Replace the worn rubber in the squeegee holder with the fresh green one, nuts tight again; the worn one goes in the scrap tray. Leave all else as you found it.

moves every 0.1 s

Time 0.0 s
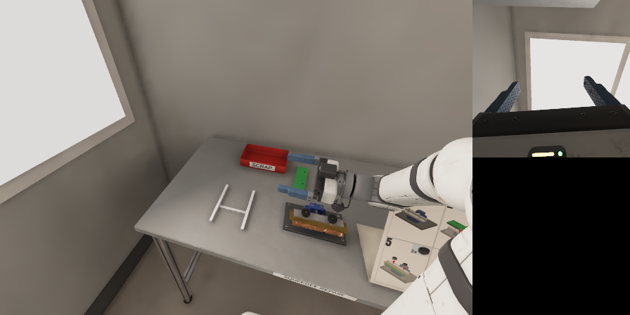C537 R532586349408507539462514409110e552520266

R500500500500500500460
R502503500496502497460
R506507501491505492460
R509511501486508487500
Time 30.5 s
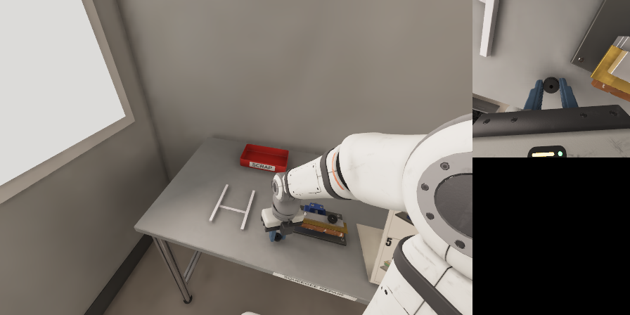C537 R533644334500600500598500519027e543520269

R500507500500504500500
R500502500
R500500500
hold
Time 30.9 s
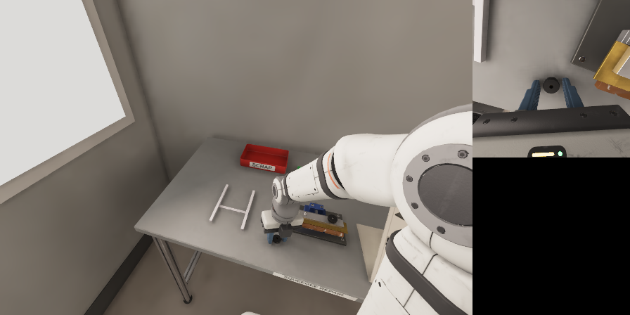C537 R533646334500600500599500515038e543520271

hold
hold
R500490500500501500500
R500479500500506500503
R500469500500522500500
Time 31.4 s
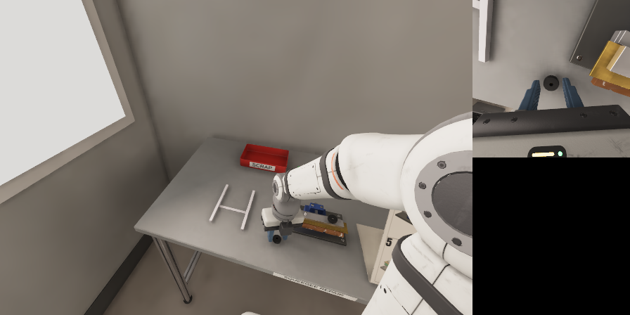C537 R533643334500600500599500512038e544520267

R500466500500539499500
R502465501500551499500
R504467501500555500500
R509472502500557500500
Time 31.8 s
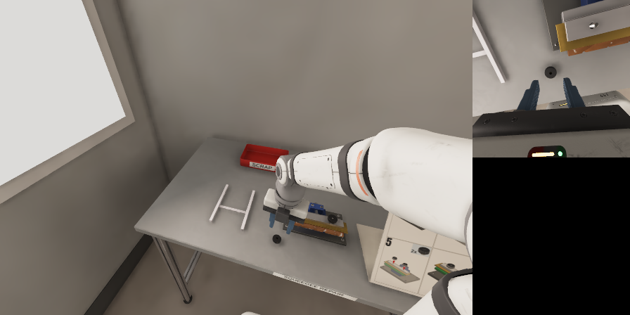C537 R534629334500600500587500450041e545519257

R515479502499557500500
R521486503499557500500
R526491504500556500500
R530496505500556499500
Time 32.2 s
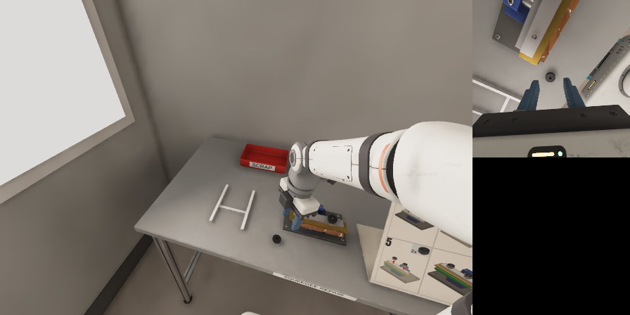C537 R542622335500600500524500403041e546519254

R533499505500556499500
R535501505500557499500
R535501505500557500500
R535501506500556500500
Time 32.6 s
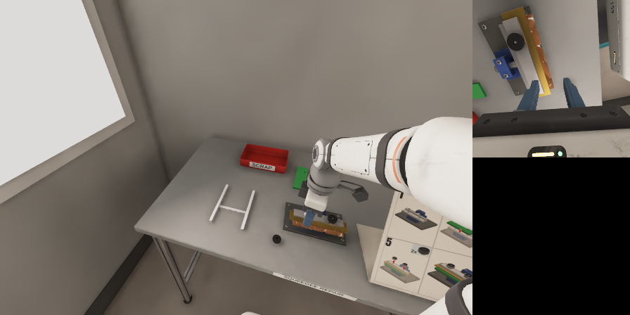C537 R554622337500600500455500411041e546519257

R535501506499556499500
R535501505499556499500
R534502505500555499500
R529507504500546499500
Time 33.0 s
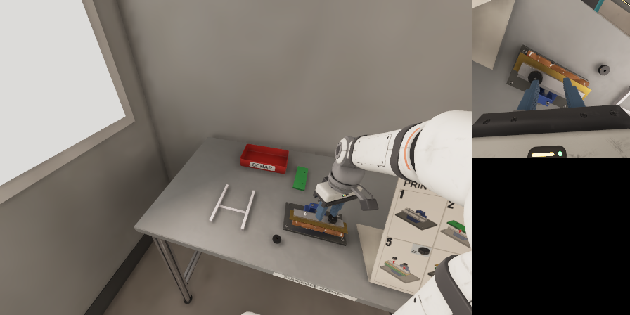C537 R570622340499600500402499479041e548519262

R521512503500534499500
R511515502500519499500
R504515501
R501510500
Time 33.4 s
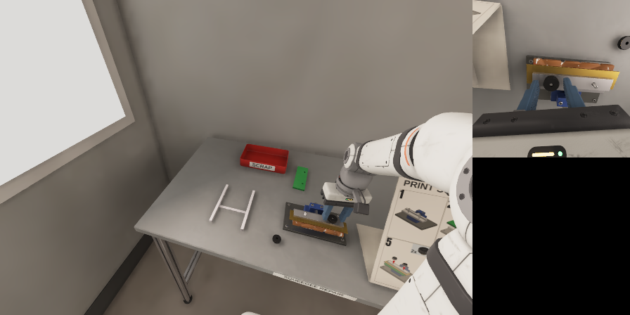C537 R576628341500600500401500511041e550520267

hold
hold
hold
R499500500500499500474
R500500500500494500500
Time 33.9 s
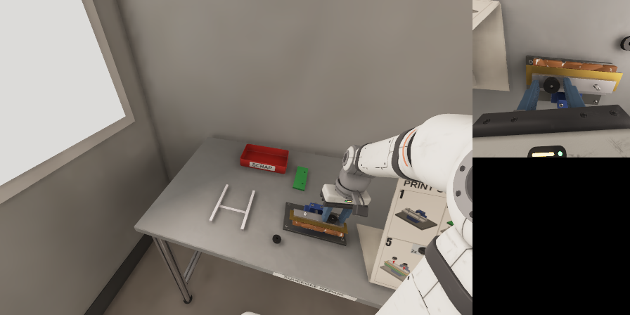C537 R576629341500600500401500511041e550520267

R500499500500476500500
R500499500500456500500
R500500500500444500500
R501500499500441500500
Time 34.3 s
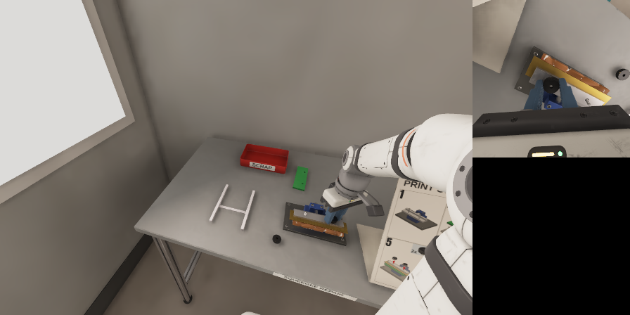C537 R576629341500600500408500460027e550520267

R501500499500441500500
R501500499500441500500
R501500499500441501500
R501500499500442501504
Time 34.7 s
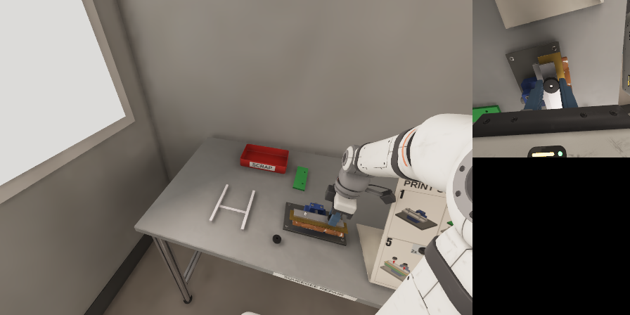C537 R576629341500600500468500405026e550520267

R501500500500442500500
R501500500500442500500
R501500500501441500500
R501500500501441500500
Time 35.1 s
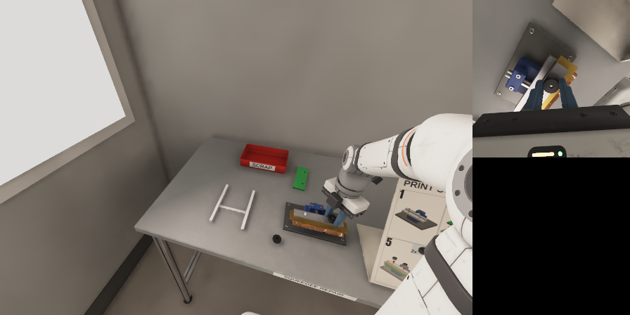C537 R576629341500600500548500412027e550520267

R501500500501441500500
R501500500500442501500
R501500500500442501500
R501500500500442500500
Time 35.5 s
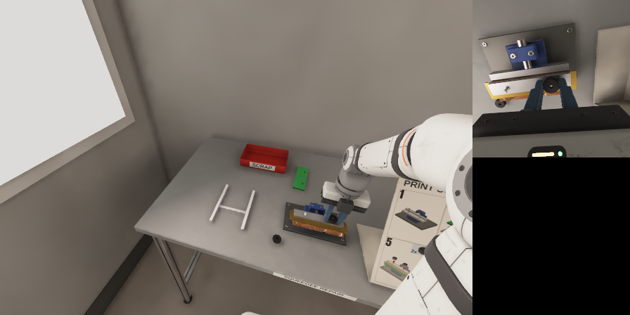C537 R576629341500600500597500476027e550520267

R500500500501441500500
R500500500501441501500
R500500500501441501500
R500500500500446500510
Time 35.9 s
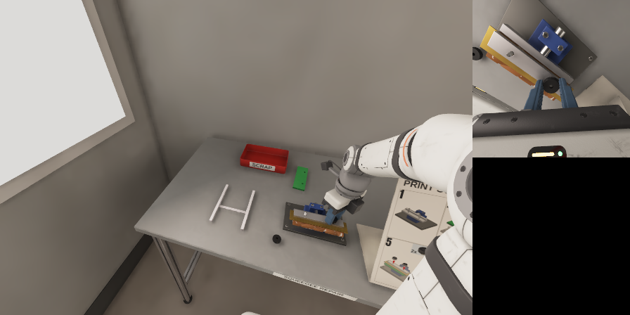C537 R576629341500600500583500555027e550520267

R500500500500466500500
R500500500500491500500
R500500500500523500500
R500500500500546500500
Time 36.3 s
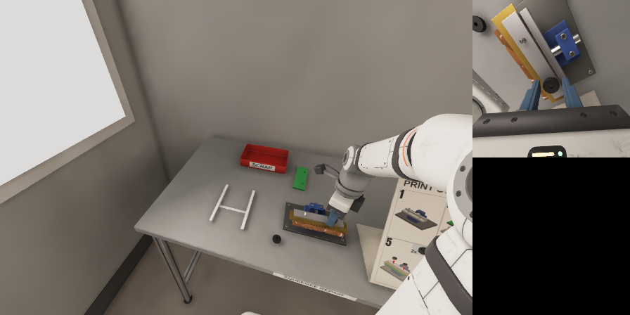C537 R576629341500600500572500569037e550520267

R500499500500558500500
R500499500499561500500
R500500500499561500500
R500500500499561500500
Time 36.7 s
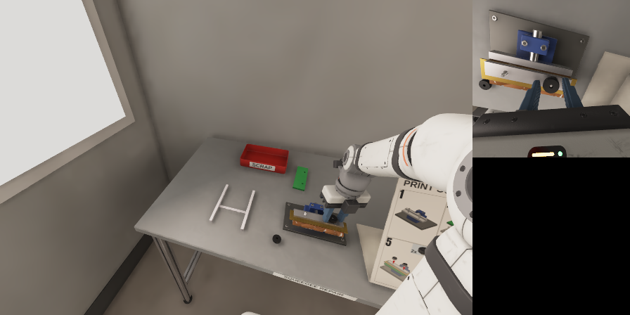C537 R576629341500600500600500492037e550520267

R500500499500561500500
R500500500500561499500
R500500500500561499500
R500500500500561500500
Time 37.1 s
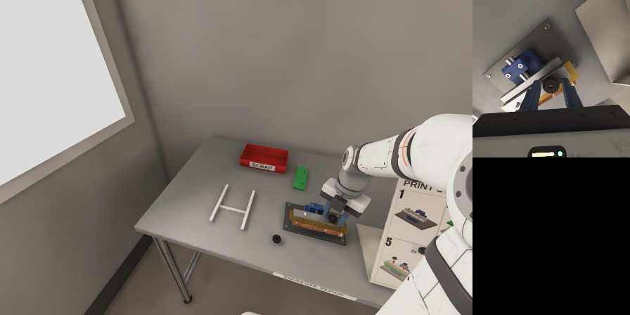C537 R576629341501600500559500419037e550520267

R500500500500561500500
R500500500500561500500
R500500500500561500500
R500499500500561500500
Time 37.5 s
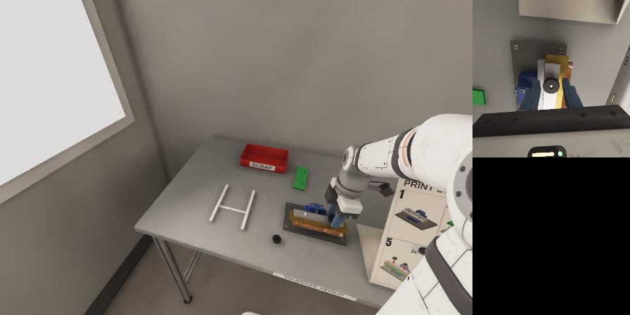C537 R576629341500600500477500403037e550520267

R500499500500560500500
R500500500500560500500
R500500500499561500500
R500500500499557500484
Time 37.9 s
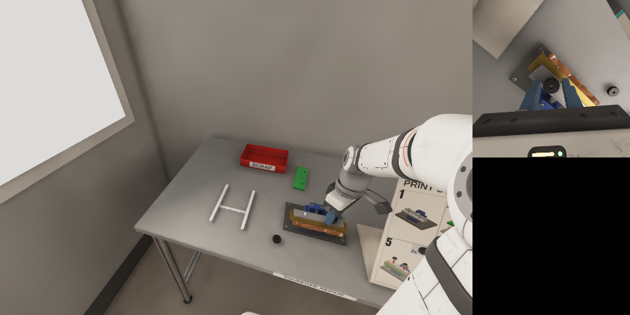C537 R576629341500600500411500454037e550520267

R500500500500536500500
R500500499500509500500
R500500500500477500500
R500500500500454500500
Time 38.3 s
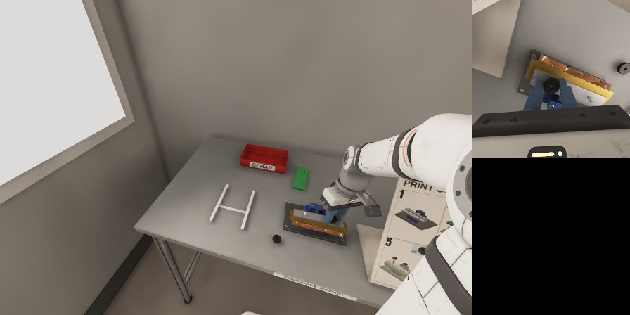C537 R576629341500600500404500471027e550520267

R500500500501442500500
R500500500501439500500
R500500500500439500500
R500500500500439500500
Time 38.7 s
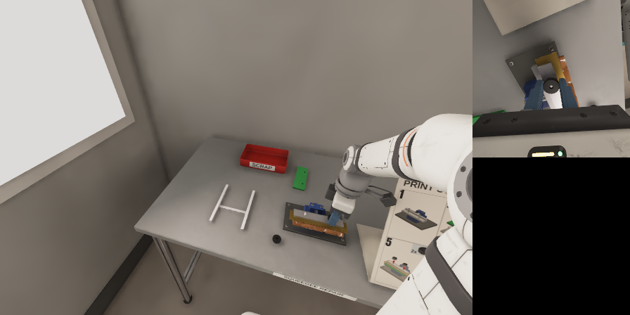C537 R576629341500600500457500410027e550520267

R500500500500439500500
R500500500500439501500
R500500500500439501500
R500500500500439501500
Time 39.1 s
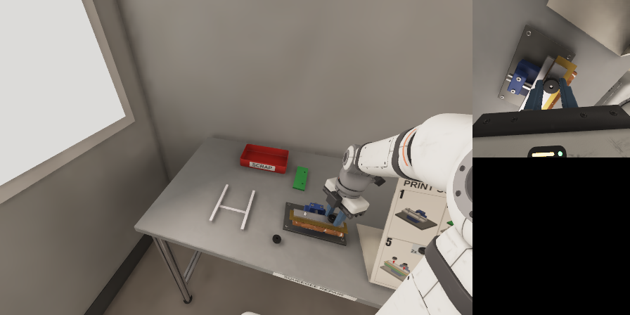C537 R576629341500600500541500409027e550520267

R500500499501439500500
R500500499501439500500
R500500499500439500500
R500500499500439500500
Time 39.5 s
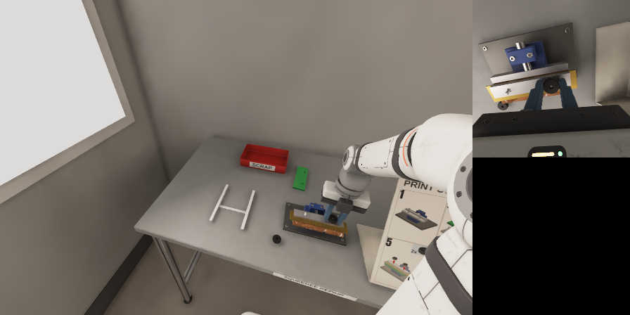C537 R576629341500600500596500471027e550520267

R500500499500439500500
R500500499500439500500
R500500499500439500500
R501500499500443501500
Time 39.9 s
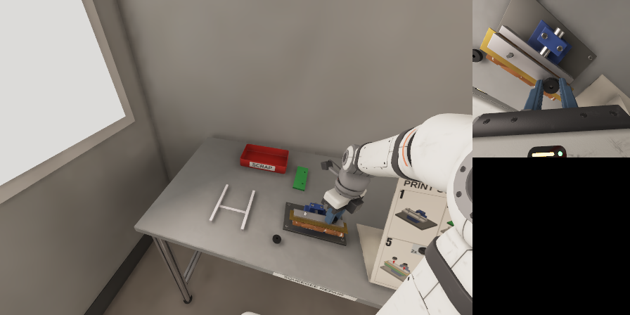C537 R576628341500600500584500554027e550520267

R501500499500463501500
R501500499500485500500
hold
hold
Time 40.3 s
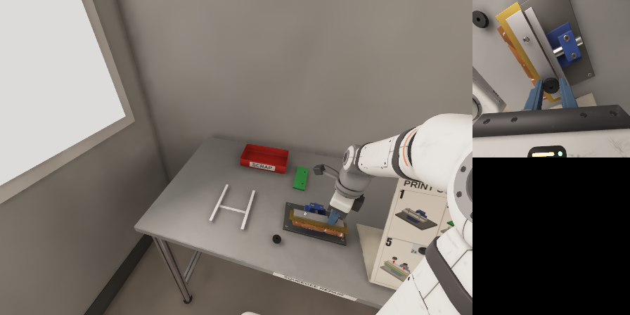C537 R576628341500600500562500579027e550520267

R501500499500501500510
R501500499500506500500
R501500499500526499500
R501500499499547499500
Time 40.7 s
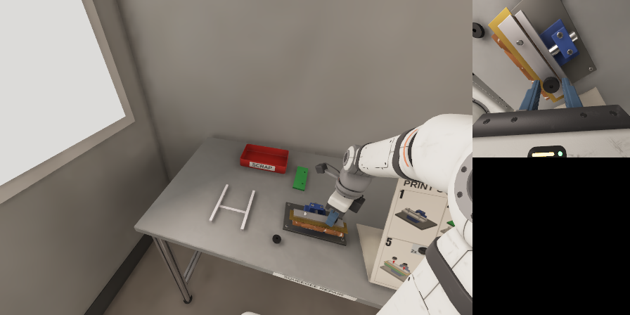C537 R576629341500600500572500569036e550520267

R500499500499559500500
R500500501500561500500
R500500500500561500500
R500500500500561500500
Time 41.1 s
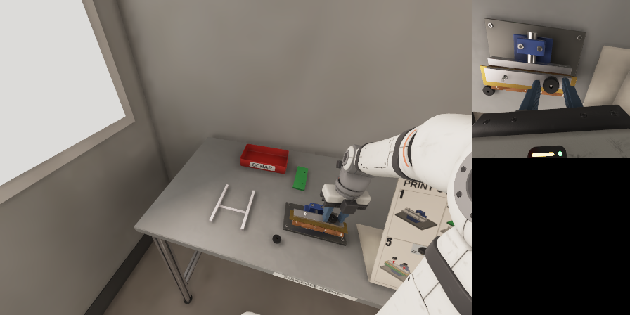C537 R576629341500600500598500482037e550520267

R500500500500561500500
R500500500499561500500
R500499500499561500500
R500499500500561500500
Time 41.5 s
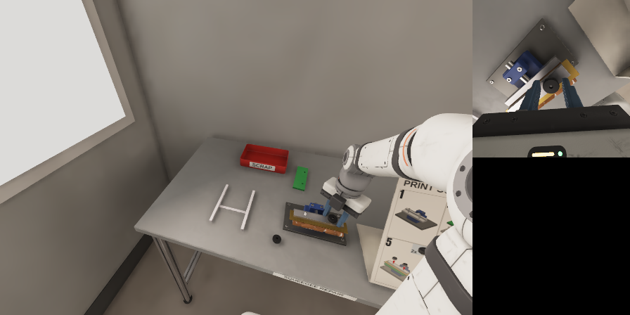C537 R576628341500600500550500413037e550520267

R500500500500561500500
R500500499500561500500
R500500500499561500500
R500500500499560500500
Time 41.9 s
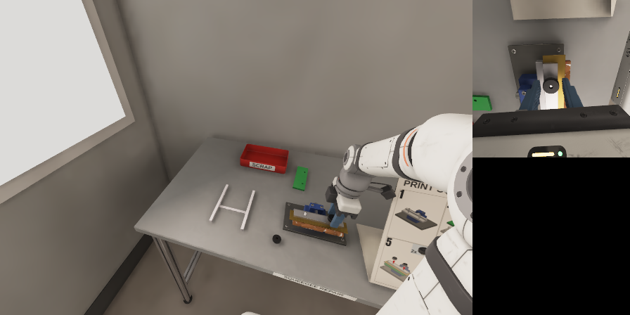C537 R576628341500600500467500406037e550520267

R500500500500560499500
R500500500500561499500
R500500500500561500500
R500500500500557500484
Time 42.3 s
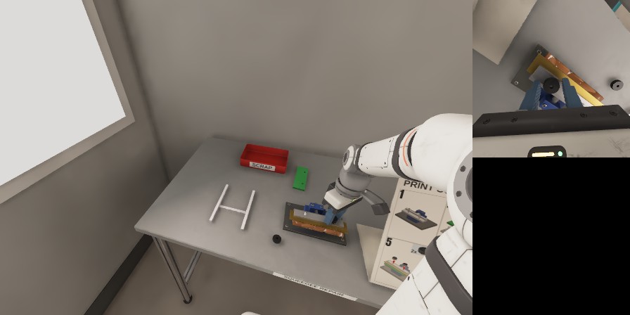C537 R576629341500600500407500463037e550520267

R500500500500536500500
R499499500500509500500
R500500500500477500500
R500500500500454500500
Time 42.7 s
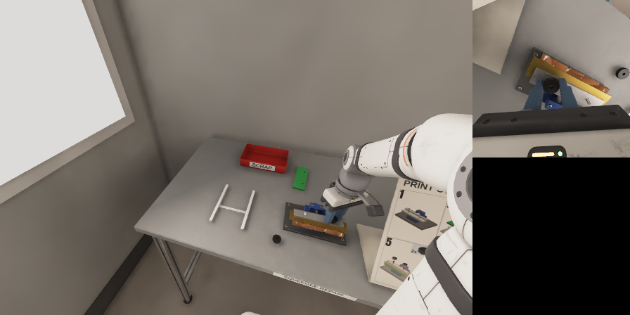C537 R576628341500600500407500463027e550520267

R500500500500442500500
R500500500500439500500
R500500500500439500500
R500500500501439501500
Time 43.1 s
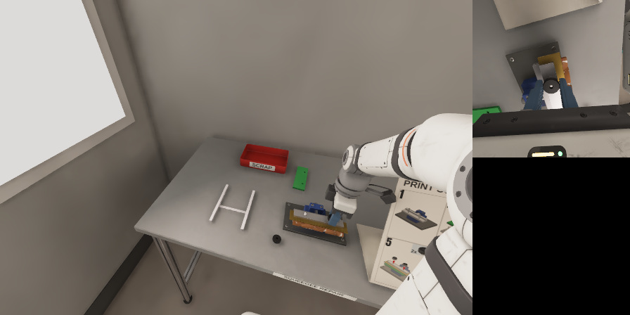C537 R576628341500600500467500406027e550520267

R500500500501439501500
R500500500500439500500
R500500500500439500500
R500500500500439500500
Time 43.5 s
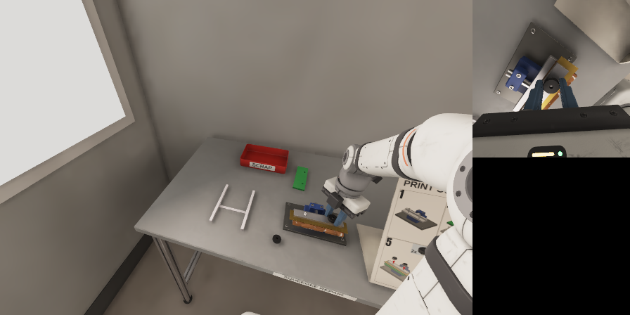C537 R576628341500600500550500414027e550520267

R500500499500439500500
R500500499501439501500
R500500499501439501500
R500500499500439500500
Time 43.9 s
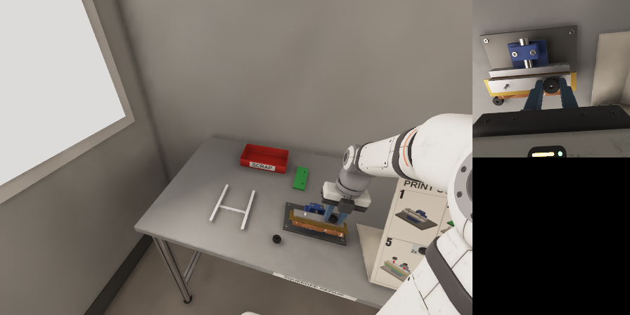C537 R576628341500600500598500482027e550520267

R500500499500439500500
R500500499500439500500
R500500499500439500500
R501500499500443500510
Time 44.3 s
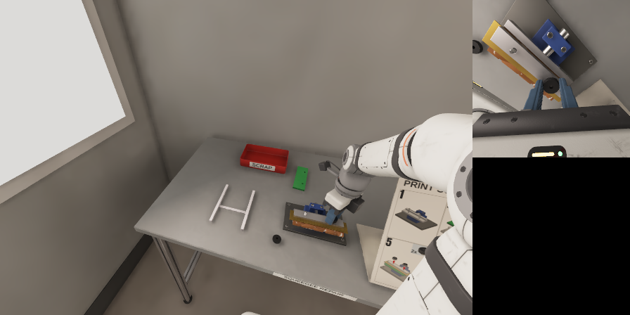C537 R576628341500600500578500563027e550520267

R501500499500464500509
R501500499500491500500
R500499500500523500500
R500499500500546500500
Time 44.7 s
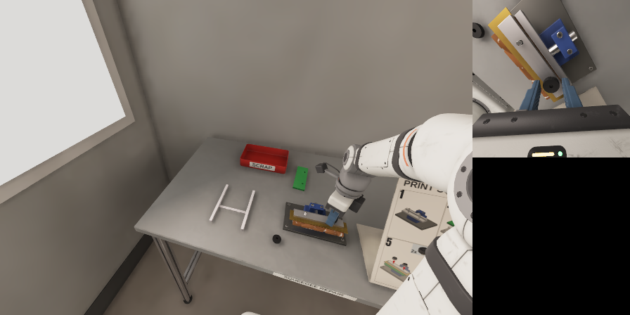C537 R576628340500600500578500562036e550520267

R500500500500558500500
R500500500500561500500
R500500500500561500500
R500500500500561500500
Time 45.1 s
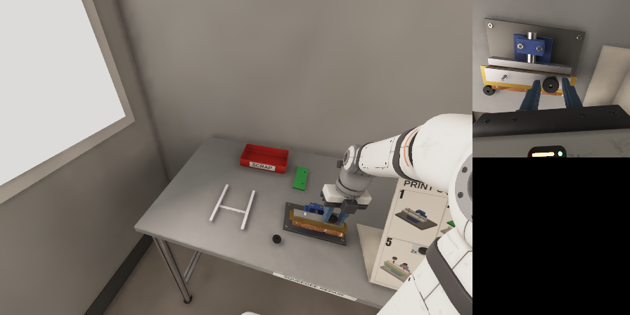C537 R576628340500600500598500482036e550520267

R500500500499561500500
R500500500499561500500
R500500500500561500500
R500500500500561500500
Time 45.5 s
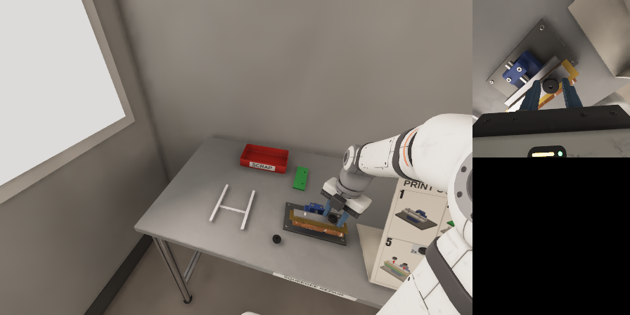C537 R576628340500600500550500413036e550520267

R500499500500561500500
R500500500499560500500
R500500500499560500500
R500500500500561500500
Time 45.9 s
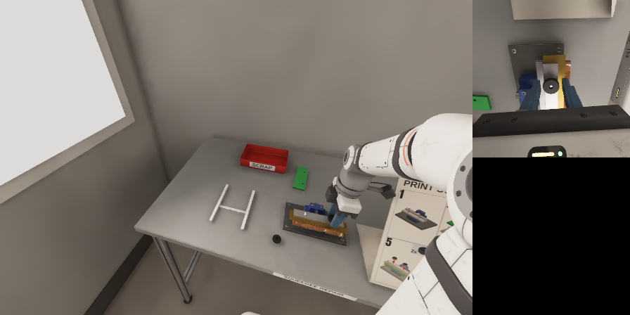C537 R576628341500600500467500405036e550520267

R500500500500561499500
R500499500500561499500
R500500500499561500500
R500500500500557500484
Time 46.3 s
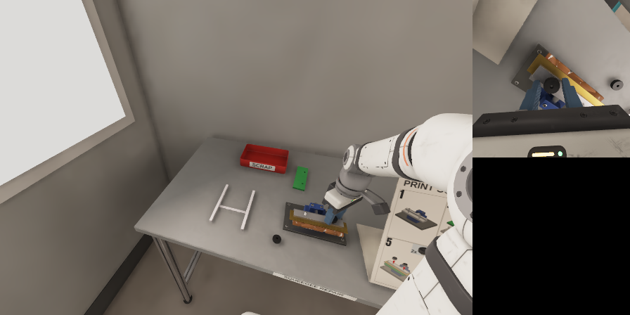C537 R576628341500600500407500463036e550520267

R500500500500536500500
R499499500500509500500
R500499500500477500500
R500499500500453500500
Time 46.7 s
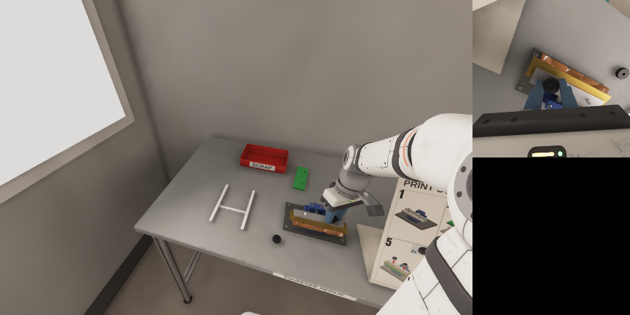C537 R576628340500600500407500463027e550520267

R500499500500441500500
R500499500501439500504
R500499500501440501500
R500499500501440501500
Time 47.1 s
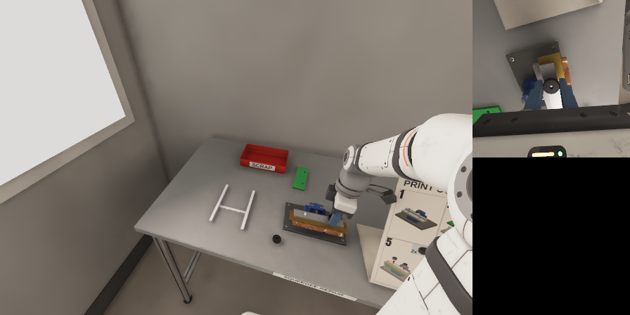C537 R576628341500600500467500406027e550520267

R500499500500439500500
R500499500500439500500
R500499500500439500500
R500499500501439500500
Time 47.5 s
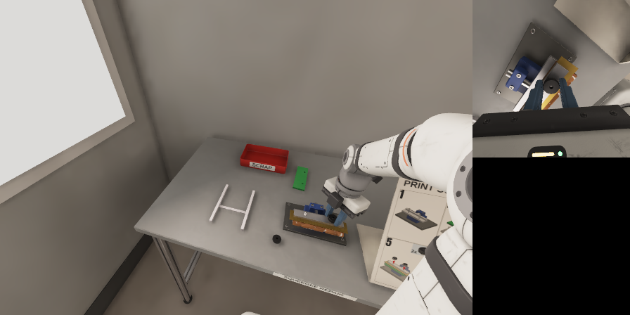C537 R576628341500600500550500414027e550520267

R500499499501439501500
R500499499500439501500
R500499499500439500500
R500499499500439500500
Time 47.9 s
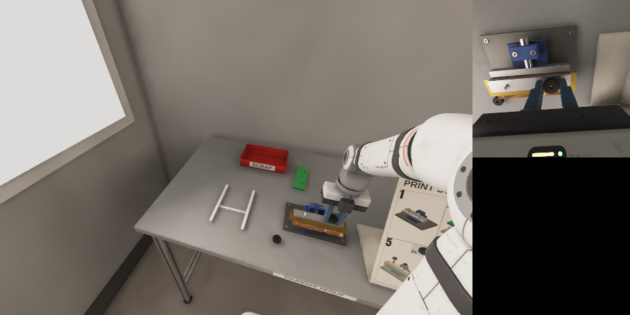C537 R576628341500600500598500482027e550520267

R500499499500439500500
R500499499500439500500
R500499499500439501500
R501499499500443501500
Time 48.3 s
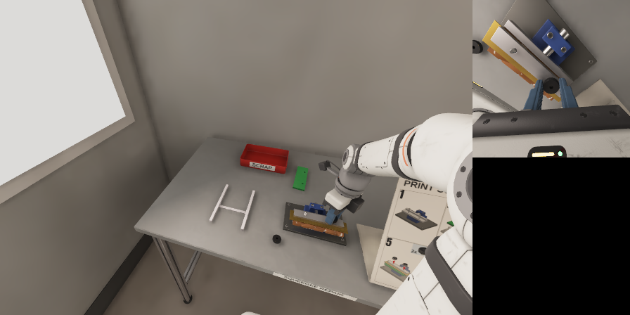C537 R576628341500600500578500563027e550520267

R501499499500463500500
R501500499500485500500
hold
hold
R501500499500501500510
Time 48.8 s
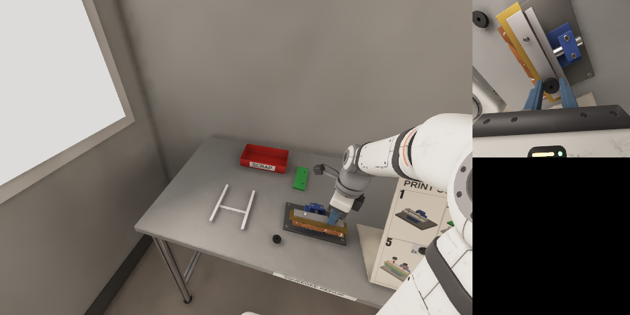C537 R576628341500600500562500579027e550520267

R501500499500506500509
R501500499500526500500
R501499499500547500500
R500499500499559500500
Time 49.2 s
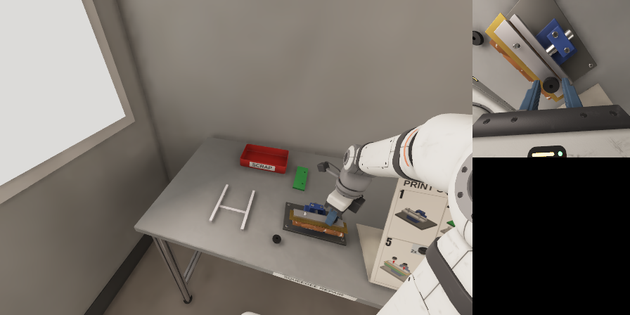C537 R576628340500600500584500554036e550520267

R500500500499561500500
R500500500499561500500
R500500500500561499500
R500500500500561499500
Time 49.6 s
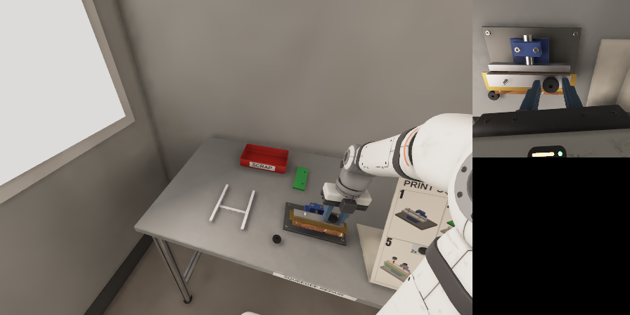C537 R576628341500600500596500471036e550520267

R500500500500561500500
R500500500500561500500
R500500500500561500500
R499500500500561500500
